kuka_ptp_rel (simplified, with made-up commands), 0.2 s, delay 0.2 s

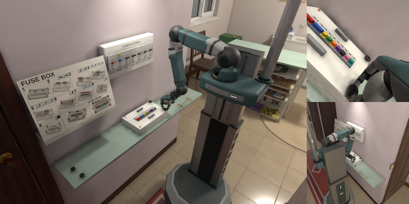R joints 91 74 126 -58 -4, 53 -372 80, -2 -2 -100, 4 -100 2, 8, tips 9 30 124, 15 61 125, 7 45 63. Torso joints 888. Base. Camera 1018 339 936, -63 -54 -56, -66 75 3

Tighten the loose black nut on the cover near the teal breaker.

PTP_REL {A1 0.55, A2 0.53, A3 0.09, A4 -1.03, A5 6.81}
GRIP(0.0)
SET_thumb({thumb_x 1.3, thumb_y -0.1, thumb_z 0.6})
